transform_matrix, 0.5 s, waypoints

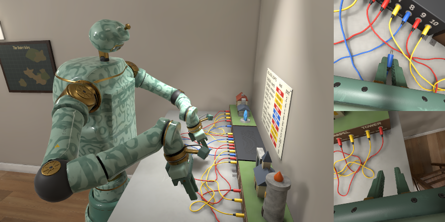R 465 -332 167, 35 -1 -94, -1 -100 1, 24. L 490 82 75, 39 14 -91, 32 -95 -1, 11. Base. Camera 514 -872 641, -20 91 -36, 98 20 -5
right matrix: 0.937 -0.008 0.349 0.465 -0.006 -1.000 -0.009 -0.332 0.349 0.006 -0.937 0.167; gripper: 0.024
left matrix: 0.863 0.321 0.391 0.490 0.289 -0.947 0.139 0.082 0.415 -0.007 -0.910 0.075; gripper: 0.011
base: 0.000 0.000 0.000

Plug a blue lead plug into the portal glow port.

right matrix: 0.937 -0.008 0.349 0.465 -0.006 -1.000 -0.007 -0.332 0.349 0.005 -0.937 0.167
left matrix: 0.909 0.014 0.417 0.558 0.014 -1.000 0.002 -0.056 0.417 0.004 -0.909 0.070; gripper: 0.000
